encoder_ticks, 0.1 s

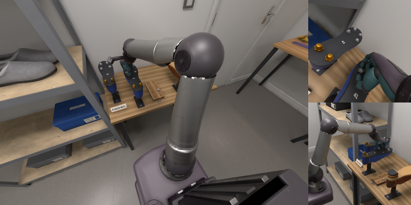R joints 25 21 34 91 -15 35 3, 607 43 166, -2 -1 -100, 99 17 -2, 12, tips 17 28 107, 17 66 107, 7 43 71, -10 40 63, -22 40 55. Torso joints 508. Base. Camera 10 123 626, 56 -25 -79, -40 -91 0
2331,2291,2435,3087,1878,2448,2082,12,17,28,107,17,66,107,7,43,71,-10,40,63,-22,40,55,508,0,0,2048

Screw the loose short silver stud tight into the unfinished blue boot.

2517,2423,2660,3006,1992,2555,1623,12,17,28,107,17,66,108,7,43,71,-10,40,64,-21,40,57,508,0,0,2048
